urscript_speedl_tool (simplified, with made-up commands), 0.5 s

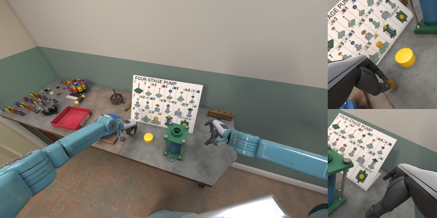R 219 541 354, -31 93 21, 15 -17 97, 62, tips 15 -5 124, 15 99 125, 6 43 74. L -186 643 421, 0 100 0, -54 0 -84, 0, tips 15 -35 124, 17 -57 126, 7 -44 71. Base. Camera 682, 0 72 70, 100 0 0

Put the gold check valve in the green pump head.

right: speedl(in_tool([0.000, 0.000, 0.000, 0.00, 0.00, 0.00]), a=5)
right: rq_move(90)
right: set_thumb([0.000, 0.000, 0.000])
right: set_index([0.000, 0.000, 0.000])
right: set_middle([0.000, 0.000, 0.000])
left: speedl(in_tool([0.002, 0.000, -0.019, 0.00, 0.00, 0.00]), a=5)
left: rq_move(255)
left: set_thumb([0.002, -0.002, -0.001])
left: set_index([-0.001, 0.003, 0.000])
left: set_middle([0.000, 0.000, -0.008])
set_base([0.000, 0.000, 0.000])
